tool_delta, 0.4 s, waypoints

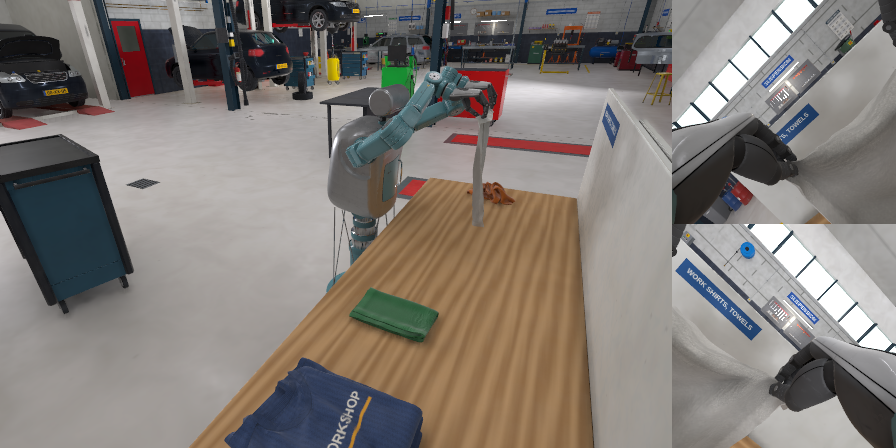R 536 291 1440, 47 85 -25, 75 -53 -39, 0, tips 20 42 123, 20 58 126, 5 53 123. L 645 292 1645, 47 85 -24, -75 53 40, 0, tips 15 -38 125, 22 -53 126, 4 -51 125. Base. Camera 1623, -1 45 89, 100 3 0

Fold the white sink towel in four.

R499500500500500500500t500531483i499474487m499492496 L501500500500500500500t505460477i496529485m502514492 B454391501
